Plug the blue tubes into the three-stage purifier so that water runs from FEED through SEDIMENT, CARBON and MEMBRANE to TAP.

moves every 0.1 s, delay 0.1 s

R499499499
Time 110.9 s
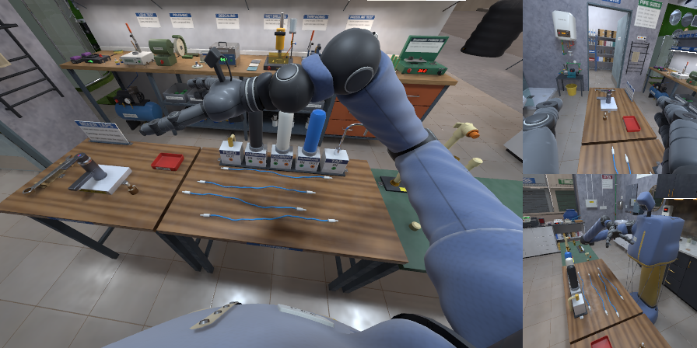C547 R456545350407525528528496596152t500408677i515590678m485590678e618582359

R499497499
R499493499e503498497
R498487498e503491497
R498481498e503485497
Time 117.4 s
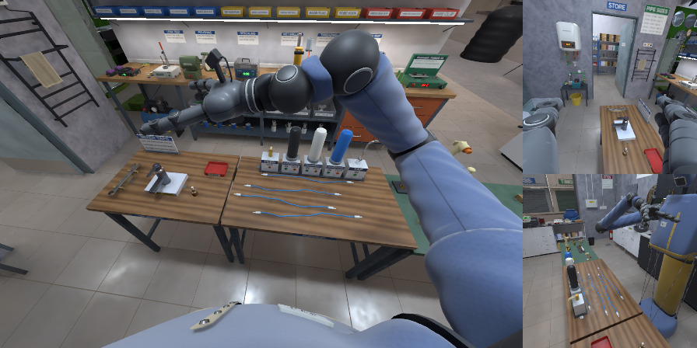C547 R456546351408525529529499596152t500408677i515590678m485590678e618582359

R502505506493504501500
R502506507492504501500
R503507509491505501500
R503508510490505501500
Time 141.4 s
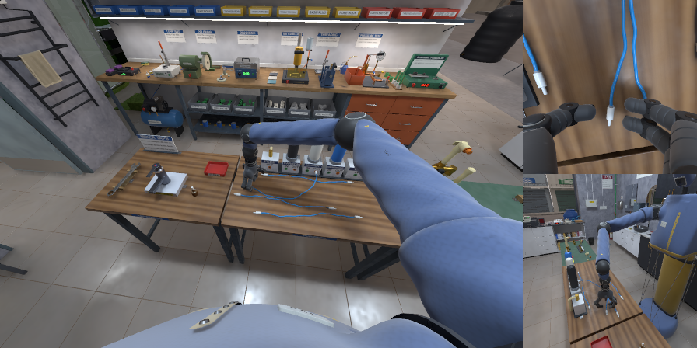C547 R488704420500600500461500408040t500468659i515531660m485531661e575578371

R497501500
hold
R499499499
hold
hold
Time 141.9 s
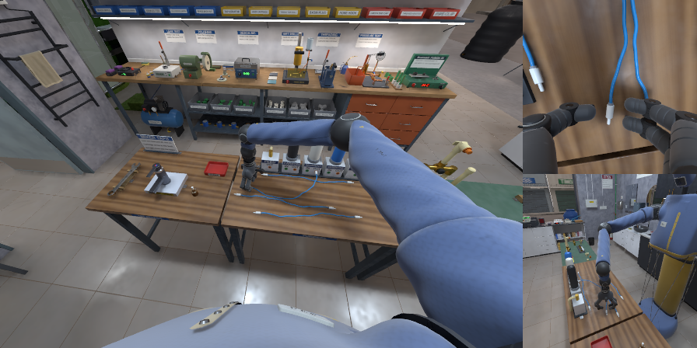C547 R487704421500600500461500408040t500468659i515531660m485531661e574578371

hold
R500504498500502500500t500505500i500495500m500494500
R501509497500503500500e500506498
R501513497500503500500i500495500m500494500e498508498
R500513498t500503500i500495500m500494500
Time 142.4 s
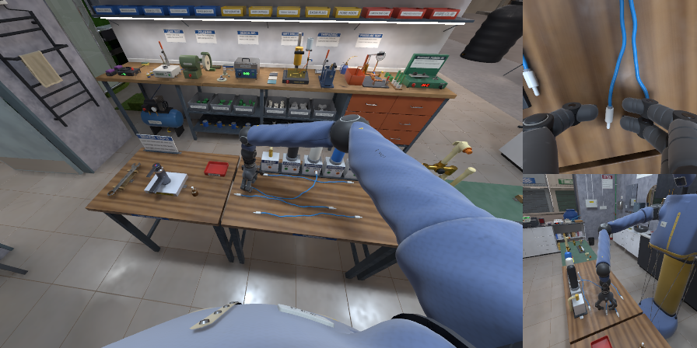C547 R488708420500600500458500409031t500472659i515526660m485525661e574580371

R499512498500501500500i500495500m500494500
R499508499t500503500i500495500m500494500
R500504499t500504500i500495500m500494500
Rt500504500i500495500m500495500
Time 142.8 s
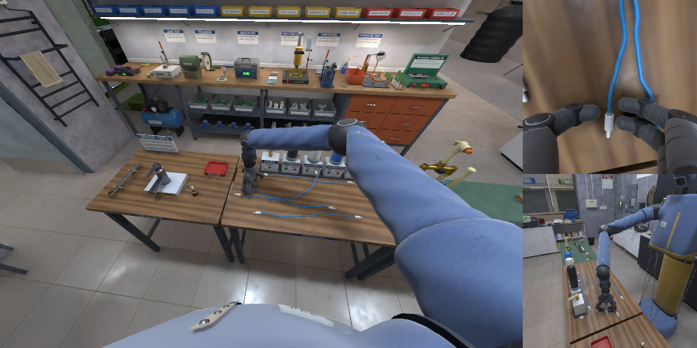C547 R488712420500600500458500409022t500475659i515521660m485519660e573582370

Rt500504500i500495500m500495500
R499501499t500504500i500495500m500495500
Rt500504500i500495500m500495500
R499500499t500504500i500495500m500495500
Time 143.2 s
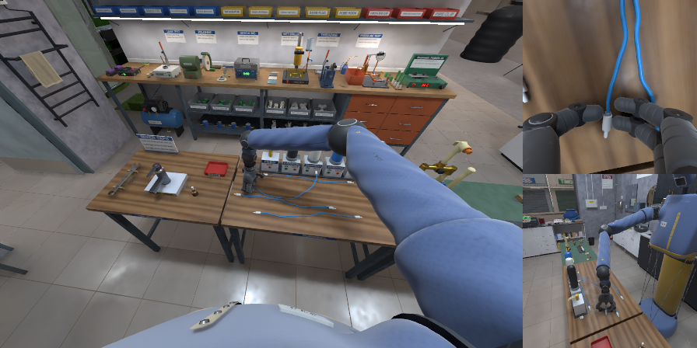C547 R488712420500600500458500409010t500480658i515514660m485512660e573582370

R499499498t500501500i500495500m500499500
R499498498t500499500i500495500m500501500
Ri500495500
Ri500495500
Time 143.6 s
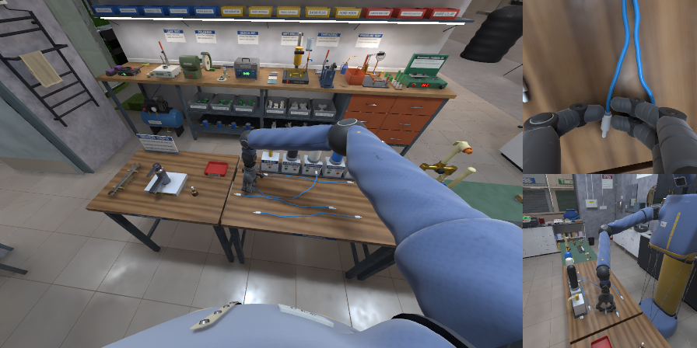C547 R488712420500600500458500409008t500480659i515509660m485512660e573582370

Ri500495500
Rt500502500i500500499m500499500
Rt500509496i500496497m500494497
Rt500514494i500492495m500490495
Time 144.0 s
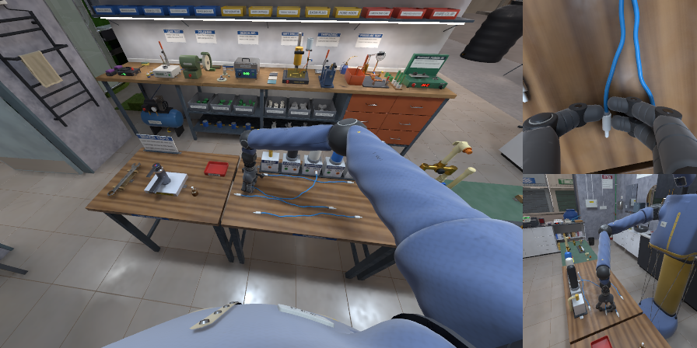C547 R488712420500600500458500409005t500482658i515506660m485512660e573582370

hold
Rm500490495
R500498499t500511494i500491495m500489495
R501494499t500512494
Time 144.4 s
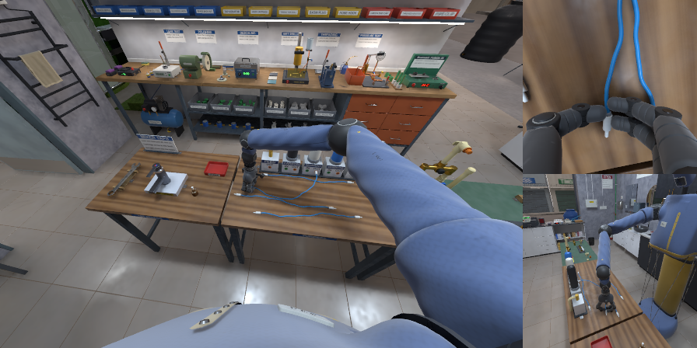C547 R488711420500600500458500409002t500484658i515505659m485512660e573582370

R503488500500501500500t500512493i500490494m500488494
R507482500501505500500t500513493
R512477500501509500500i500489494m500487493
R518476499500513500500t500514492
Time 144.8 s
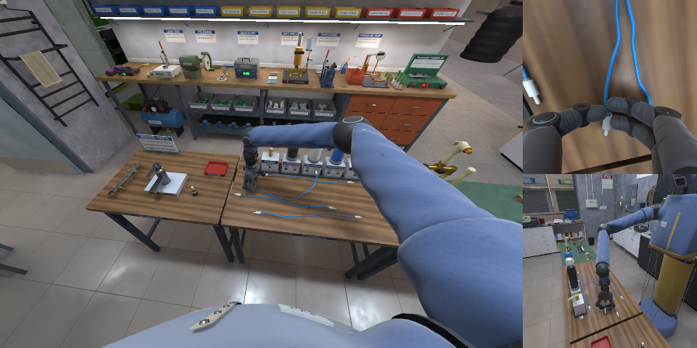C547 R491705420500600501451501413001t500484658i515505660m485511660e579579370

R523478499500516500500t500512493i500490495m500489495
R525483498501518500500
R525486499501518500500t500515491i500489493m500487493
R525490499500518500500t500517490i500487492m500485492e522495496
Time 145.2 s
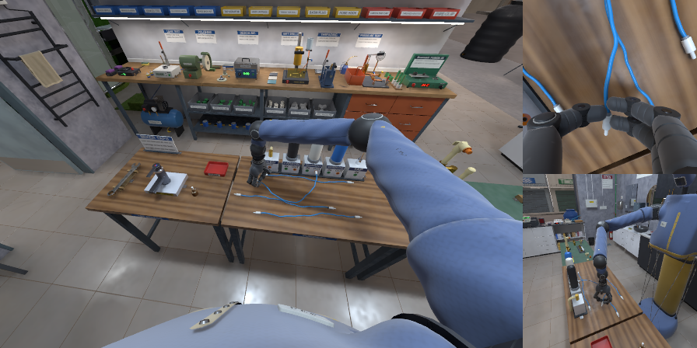C547 R500698420500600502433501426001t500484659i515504660m485511660e588577369

R525492500500518500500t500519488i500485491m500483491e520489497
R524493501500517500500t500521486i500483489m500481489e517487498
R525495501500517500500t500523484i500482488m500480488e518494496
R524497501501518500500e520499494
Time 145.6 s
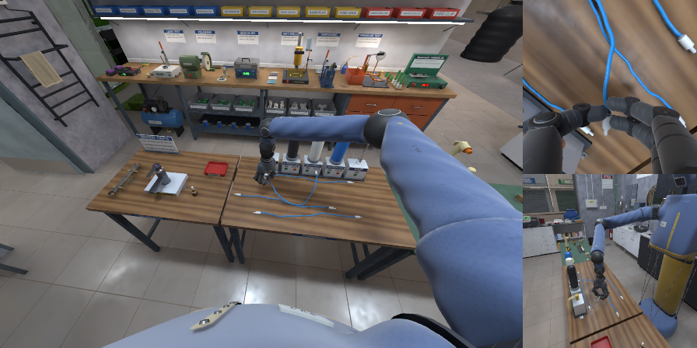C547 R513695421500600503414501449000t500485659i515504660m485510660e600572367

R525497501501518500500t500524484m500480488e520504493
R524498502501518500500i500482487e518506493
R525500504501518500500i500481487m500479488e517506493
R525502505500518500500
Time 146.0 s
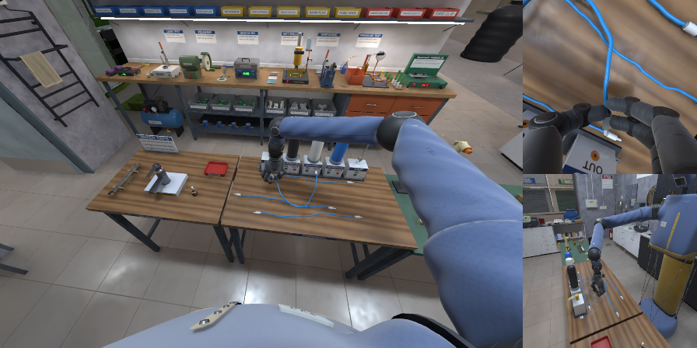C547 R522695422500600504404501471000t500485659i515504660m485510660e607573365

R526502508501518500500t500524483
R526503511501518500500
R525505513501517501500
R519506515501514501500t500523484i500482487m500480488
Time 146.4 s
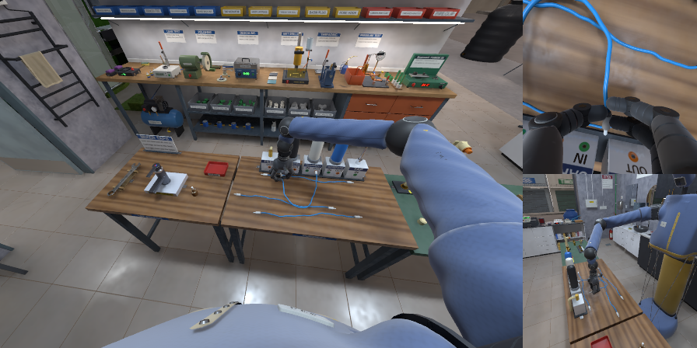C547 R534696426501600505400501497000t500485659i515504661m485510661e614575362

R515506515501511500500t500521486i500483489m500482490
R508505513501508500500t500518489i500486491m500484492
R504503511501505500500t500514491i500489493m500487493
R502502508t500513492i500490494m500488494
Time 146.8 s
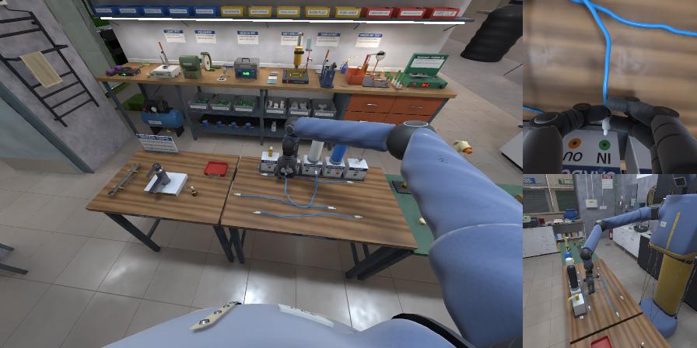C547 R540700433501600505401500513000t500485660i515504661m485510661e615578360

R501501505
R500500502
hold
hold
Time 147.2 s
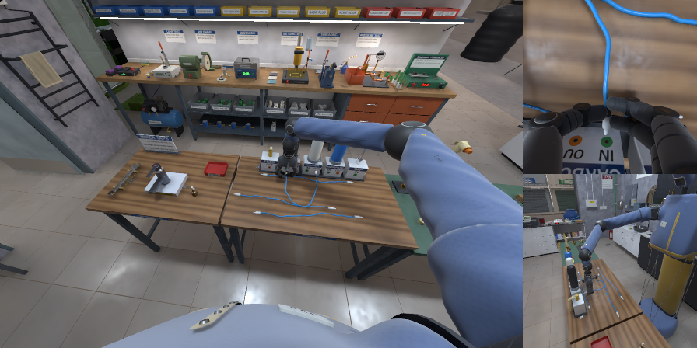C547 R540700435501600506401500514000t500485660i515504661m485510661e614579361

R499498499
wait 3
R500497505501497499500
R501497510502495499500
R500499510502496500500
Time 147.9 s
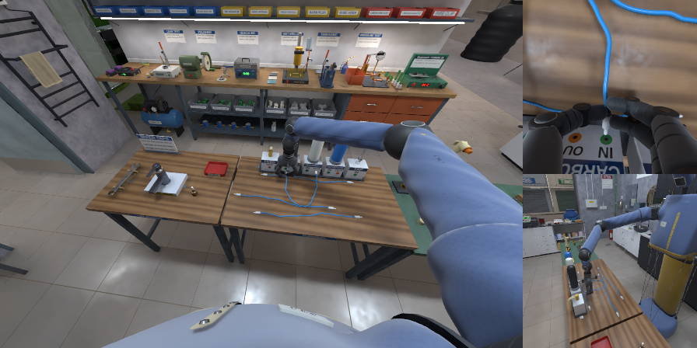C547 R541700437501600507400500510000t500485660i515504661m485510661e613578361

R500502507
R500503506
R499503506
R499501506502500499500
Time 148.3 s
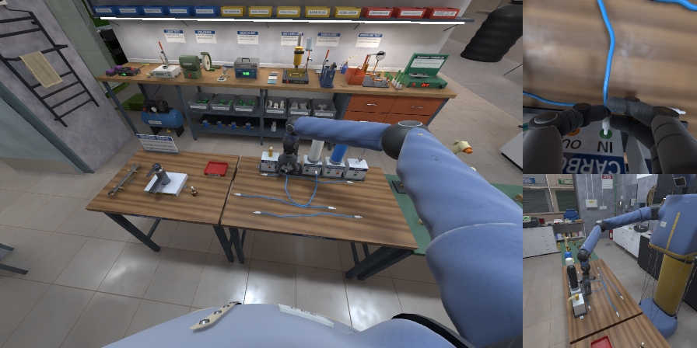C547 R541701440501600508400500508000t500485660i515504661m485510661e612579362

R500499505504500499500t500514491i500489493e499497501
Rt500516489i500487491m500486492e499498501
Rt500519488i500486491m500484491
Rt500521486i500484489m500482489
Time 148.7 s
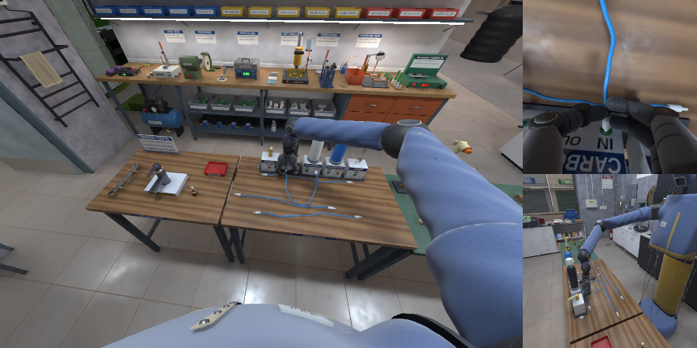C547 R541702442502599511400501508000t500485660i515504661m485510661e612578362

Rt500523484i500482488m500480488
R500498502t500524482i500481486m500479487
R500498505
R501497509
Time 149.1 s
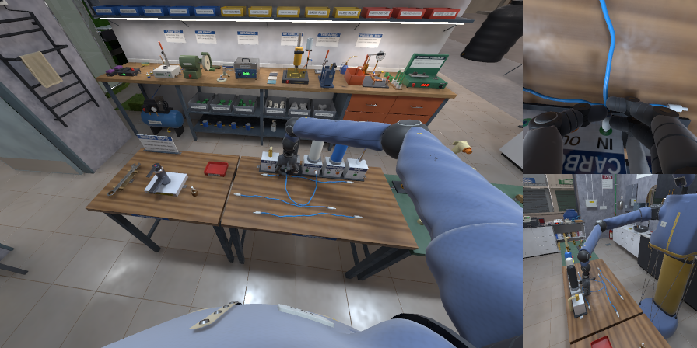C547 R541702442501599511400501508000t500485660i515504661m485510661e612578362

R501497513
R502497515
R501497512
R501497511
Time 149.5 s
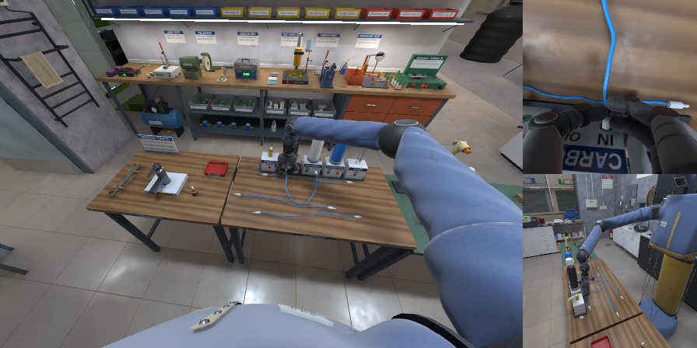C547 R541702445501599511400501508000t500485660i515503660m485510661e610579364

R500498506
R500498502
R500498499
R499498498
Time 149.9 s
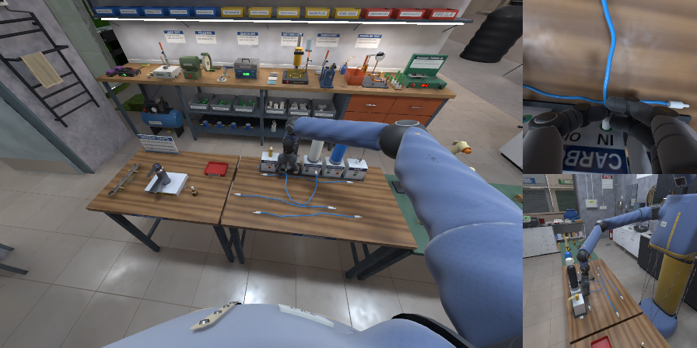C547 R541702444501599512400500508000t500485660i515503660m485510661e611579363

hold
hold
R499498501
R499498502
hold
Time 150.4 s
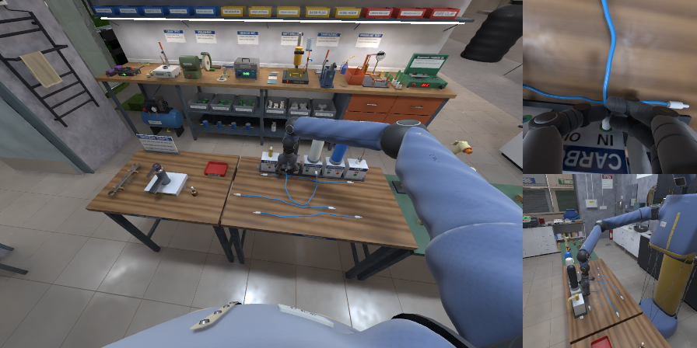C547 R541702444501599511400501508000t500485660i515503660m485510661e611578362

R500498502
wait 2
R499498500t500521485i500485489m500482489
R499497498t500508494i500500495m500496495
R499492496t500493499i500518499m500512499
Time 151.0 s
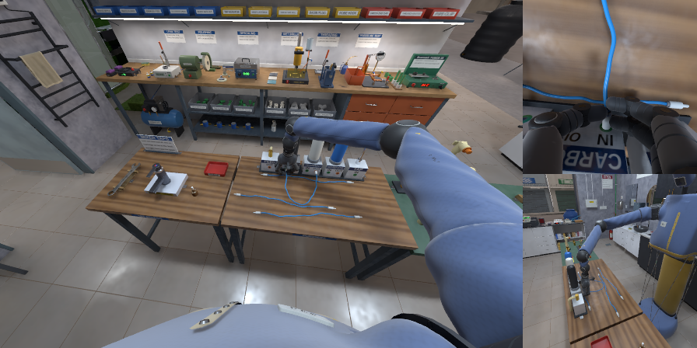C547 R541702444501599511400500508000t500485660i515504660m485511661e611578362

R496484493t500486499i500522500m500517500
R489472486503500500500t500485500i500522501m500518501
R482465479505500501500t500491500i500512501m500509501
R472468475508501502500i500504500m500503500e514489496
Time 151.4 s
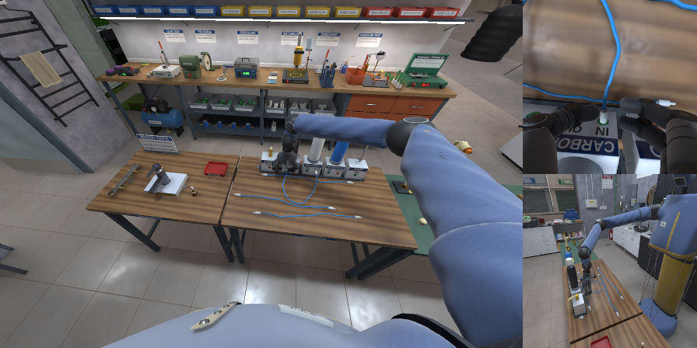C547 R537692438501599516400499508034t500471659i515528660m485528660e617574361

R462476478509501503500t500501500
R454489488504501503500t500501500
R453502502496502502500
R463511518490502500500
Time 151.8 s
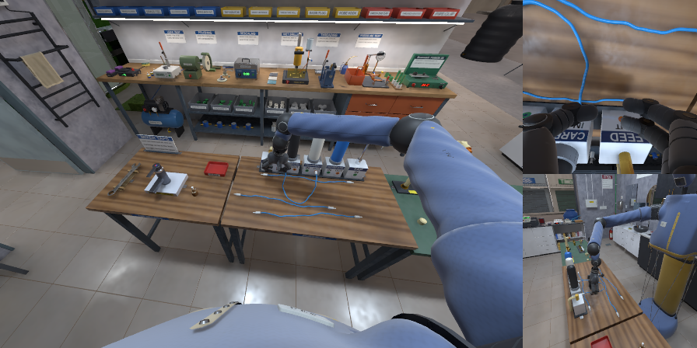C547 R520687435498598521401495511034t500471659i515528660m485528660e610574364

R474513527486501499500e434498522
R487511525487501498500e441489517
R493505520490501499500e449492513
R498503512494500499500e465497507
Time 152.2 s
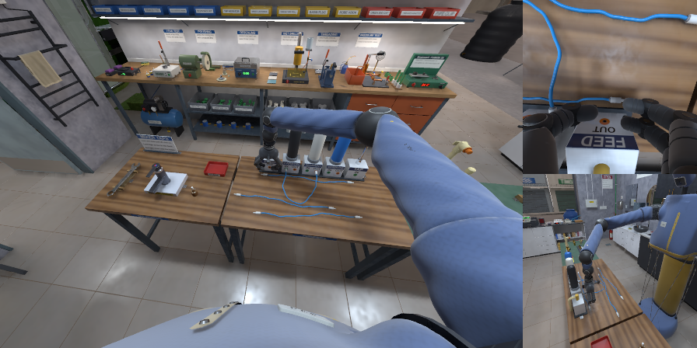C547 R513692444499600502401499513034t500471659i515528660m485528660e587571370

R499501507e479498504
R500500503e488499503
hold
hold
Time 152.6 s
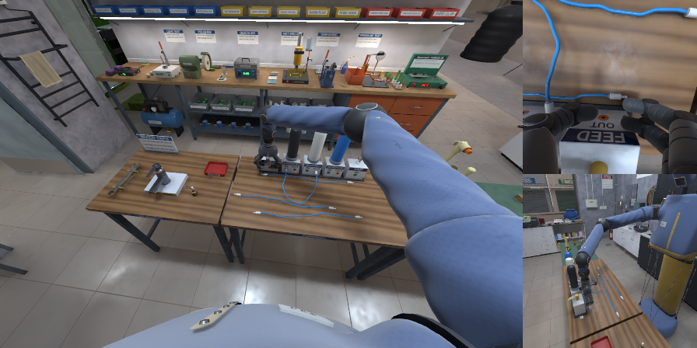C547 R513693446500600500401500512034t500471659i515528660m485528660e582570372

hold
R500504499t500497500i500503500m500503500
R503511498500500500500
R508521497i500502500
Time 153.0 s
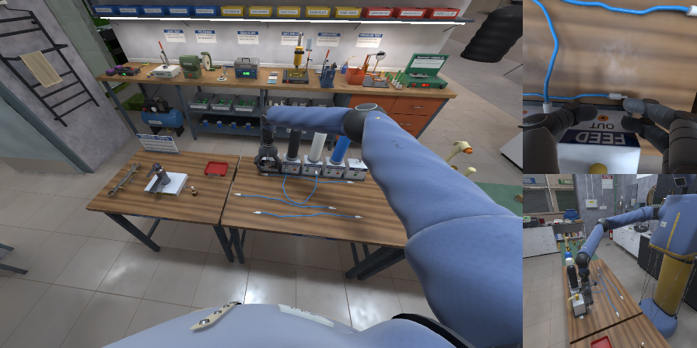C547 R513694446500600500401500512037t500470659i515529660m485529660e582570371

R511527498
R509527498
R505524498
R501517499
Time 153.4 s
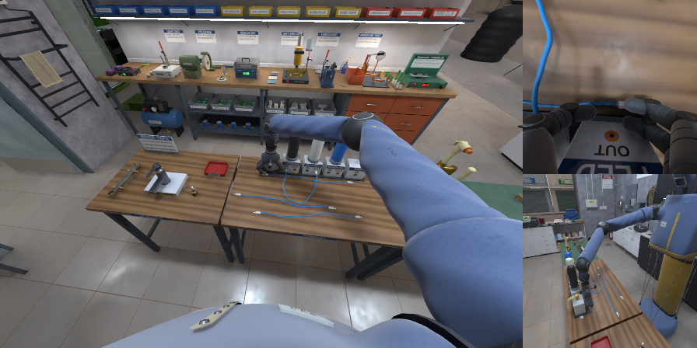C547 R517707446500600500401500512040t500468658i515530660m485531660e582578370

R500511497
R499504492
R498500487
R497500482
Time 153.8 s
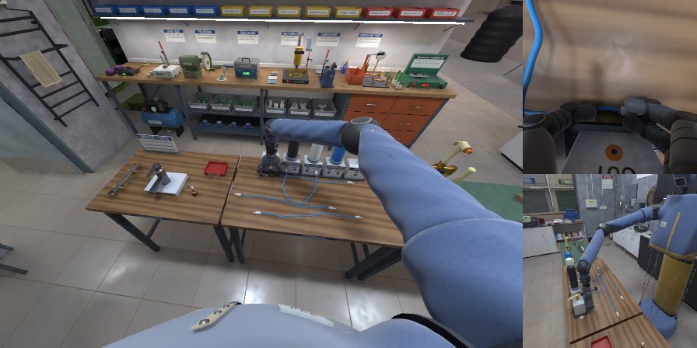C547 R518710444500600500401500512039t500468658i515530660m485531660e583580369

R496500480
R496499479e509500498
R497499480t500499501
R497499483
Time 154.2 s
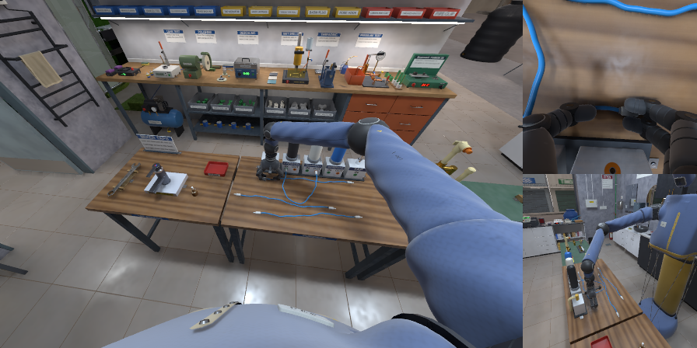C547 R516710436500600500401500512039t500468658i515530660m485531660e588580369

R497499486
R498493491
R498487496499498500500
R499486500500493500500
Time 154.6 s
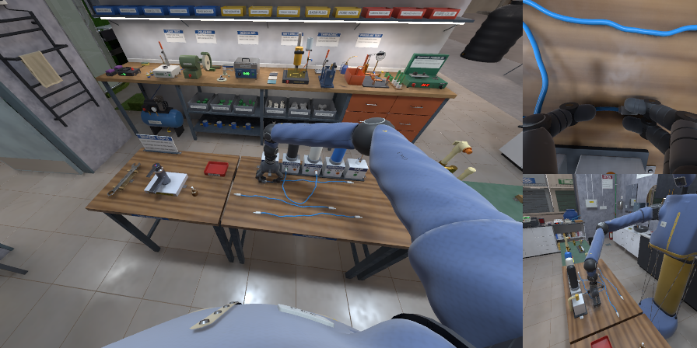C547 R516709431500600500401500512040t500468659i515530660m485530660e592580368

R498489499500487500500
R498493498500483500500
R498493499500481500500
R499493499500481500500
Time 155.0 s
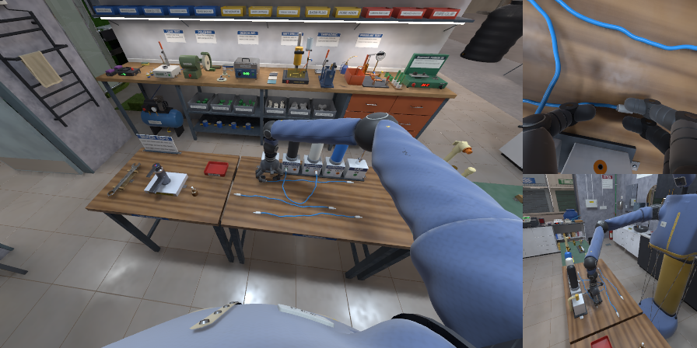C547 R515705431500600500400500491040t500467659i515530660m485531660e592576369

R499494499500482500500e495490503
R499495499500481500500
R498494499500481500500
R498494499500482500500
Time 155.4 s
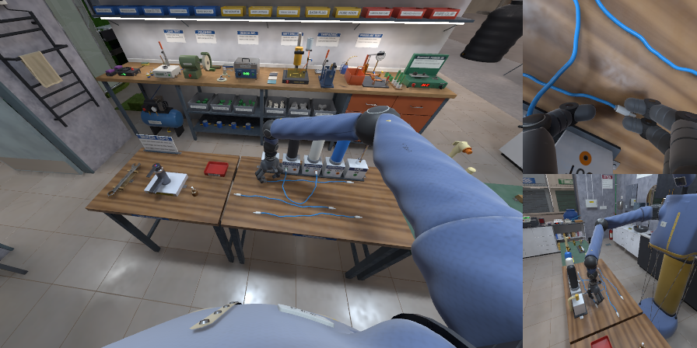C547 R515703432500600500407500464040t500467659i515530660m485531660e592571370

R498495498500482499500
R499495498500482499500
R499494499500481500500
R498494499500481500500
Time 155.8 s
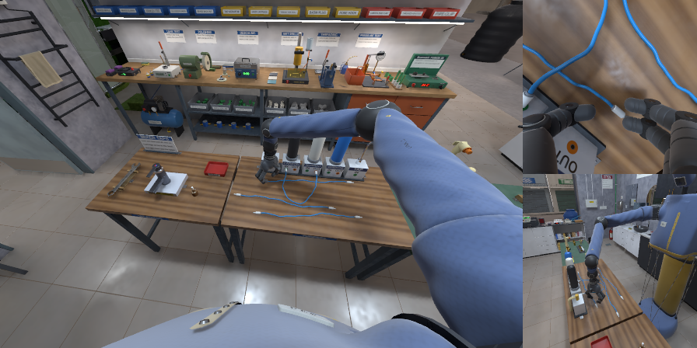C547 R515701431500600500423500437040t500467659i515530660m485531660e590567370

R497495499500481500500
R497496499500482500500e490491504
R496497499500482500500
R496498499500481500500
